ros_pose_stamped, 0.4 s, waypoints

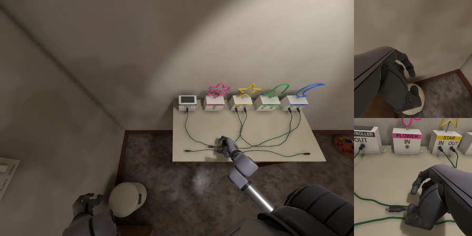R 277 -341 44, 35 34 -87, 63 -77 -5, 10, tips 15 29 109, 22 64 110, 5 44 74, -11 40 66, -27 38 60. L 331 323 139, 30 -33 -89, -39 -90 20, 9, tips 16 -29 108, 22 -63 110, 5 -43 74, -11 -40 66, -27 -38 60. Base. Head -27 64. Camera 215 -28 832, 39 -20 -90, -45 -89 0
right_pose: {position: {x: 0.2770, y: -0.3406, z: 0.0437}, orientation: {x: -0.913, y: -0.321, z: -0.227, w: 0.107}}
right_gripper: {position: 0.0095}
right_thumb: {thumb_x: 0.0154, thumb_y: 0.0293, thumb_z: 0.1086}
right_index: {index_x: 0.0224, index_y: 0.0640, index_z: 0.1096}
right_middle: {middle_x: 0.0050, middle_y: 0.0437, middle_z: 0.0742}
right_ring: {ring_x: -0.0113, ring_y: 0.0399, ring_z: 0.0657}
right_little: {little_x: -0.0271, little_y: 0.0381, little_z: 0.0597}
left_pose: {position: {x: 0.3312, y: 0.3233, z: 0.1386}, orientation: {x: 0.956, y: -0.180, z: 0.185, w: 0.138}}
left_gripper: {position: 0.0095}
left_thumb: {thumb_x: 0.0159, thumb_y: -0.0290, thumb_z: 0.1080}
left_index: {index_x: 0.0224, index_y: -0.0635, index_z: 0.1096}
left_middle: {middle_x: 0.0050, middle_y: -0.0435, middle_z: 0.0742}
left_ring: {ring_x: -0.0113, ring_y: -0.0401, ring_z: 0.0660}
left_little: {little_x: -0.0271, little_y: -0.0378, little_z: 0.0596}
base: {forward: 0.0000, left: 0.0000, turn_left: 0.000}
head: {pan: -0.471, tilt: 1.118}

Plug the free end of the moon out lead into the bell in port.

right_pose: {position: {x: 0.2794, y: -0.3364, z: 0.0389}, orientation: {x: -0.914, y: -0.320, z: -0.226, w: 0.107}}
right_gripper: {position: 0.0105}
right_thumb: {thumb_x: 0.0152, thumb_y: 0.0285, thumb_z: 0.1079}
right_index: {index_x: 0.0223, index_y: 0.0640, index_z: 0.1094}
right_middle: {middle_x: 0.0050, middle_y: 0.0436, middle_z: 0.0739}
right_ring: {ring_x: -0.0115, ring_y: 0.0398, ring_z: 0.0658}
right_little: {little_x: -0.0274, little_y: 0.0380, little_z: 0.0598}
left_pose: {position: {x: 0.3321, y: 0.3237, z: 0.1395}, orientation: {x: 0.956, y: -0.180, z: 0.185, w: 0.138}}
left_gripper: {position: 0.0096}
left_thumb: {thumb_x: 0.0159, thumb_y: -0.0293, thumb_z: 0.1085}
left_index: {index_x: 0.0224, index_y: -0.0635, index_z: 0.1094}
left_middle: {middle_x: 0.0050, middle_y: -0.0434, middle_z: 0.0745}
left_ring: {ring_x: -0.0115, ring_y: -0.0404, ring_z: 0.0659}
left_little: {little_x: -0.0274, little_y: -0.0380, little_z: 0.0590}
base: {forward: -0.0002, left: -0.0004, turn_left: 0.000}
head: {pan: -0.468, tilt: 1.118}
